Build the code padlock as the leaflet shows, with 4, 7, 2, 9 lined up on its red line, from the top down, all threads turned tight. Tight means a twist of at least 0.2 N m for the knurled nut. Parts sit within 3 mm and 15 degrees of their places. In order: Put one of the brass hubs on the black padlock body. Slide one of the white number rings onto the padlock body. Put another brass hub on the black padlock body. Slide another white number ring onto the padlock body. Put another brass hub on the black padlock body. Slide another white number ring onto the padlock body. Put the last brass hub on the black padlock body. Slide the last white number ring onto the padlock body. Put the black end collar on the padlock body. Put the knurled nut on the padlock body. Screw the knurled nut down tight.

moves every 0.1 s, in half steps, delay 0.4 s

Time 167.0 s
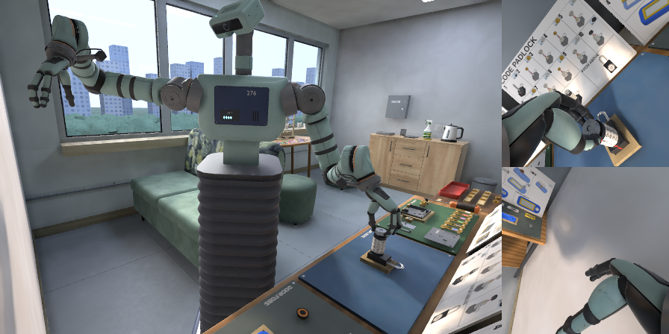C515 R380502409500600500497500400080t513490603i518589604m503590605e355484496 L588578404501600501436500577020t513477604i520445605m505445605e585560490

L502496498497580504500e538454482
L502496498497564504500
L500496500500558502500
L500496500500556500500
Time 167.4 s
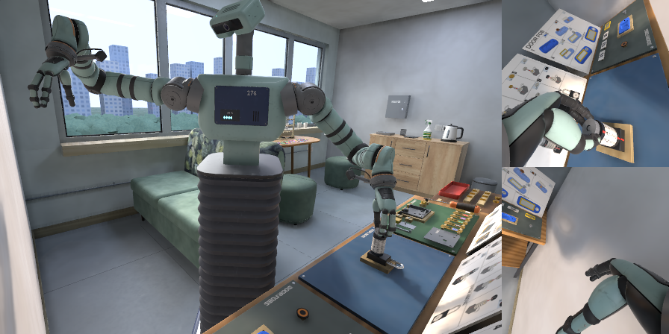C515 R380502409500600500497500400080t513490603i518589604m503590605e355484496 L588578404501600501523499597019t513477604i520445605m505445605e611538497

L502496500500554500500t499486496i499507498m500507498e506492465
L500496500500554500500t498489497i499505498m501505498
L500496500500554500500t498488496i499506498m501506498
L500496500500552500500t498489497m501505498
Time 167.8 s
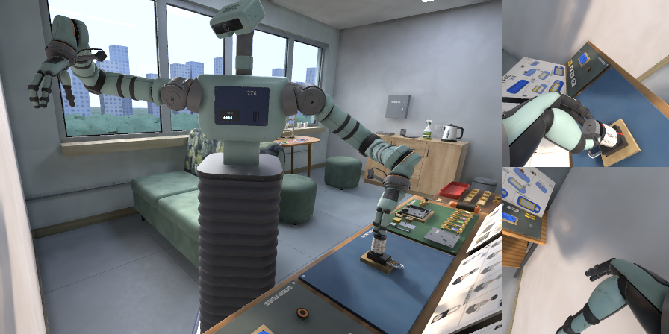C515 R380502409500600500497500400080t513490603i518589604m503590605e355484496 L588578404500600500562500578019t513477604i520445605m505445605e614534493

L500496500500548500500t498488497m500506498
L500496502500536500500t498486496
L500496502502518500500t497484495i499508498m500507497
Lt497483495m500508497
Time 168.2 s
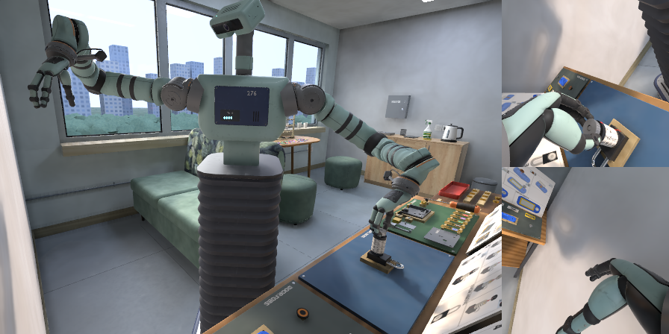C515 R380502408500600500497500400080t513490603i518589604m503590605e355484496 L588578404500600500591500542020t514477604i520444605m505445605e615531482

hold
hold
Lt498491498i499504499m500504499
L500496502500498500500t500499500i500501500m500501500
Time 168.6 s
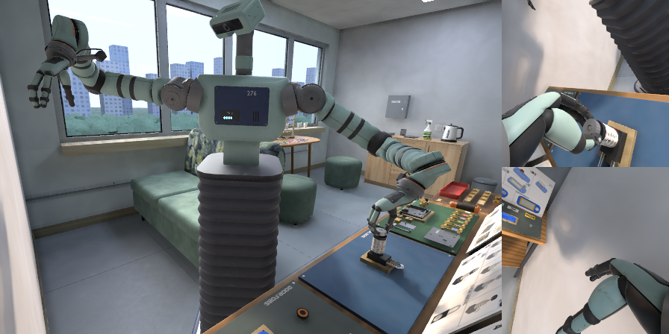C515 R380502408500600500497500400080t513490603i518589604m503590605e355484496 L588578404500600500598500522020t514477604i520444605m505445605e615530478

L500496502500496500500t500501500i500499500m500499500
L500496502500490500500t500501500i500498500m500498500
L500498502498468500500t499502500i500498500m500498500
L500498502500444500500t499502500i500497500m500497500e496514546
L500498502500420500500t499504500i500496500m500495500
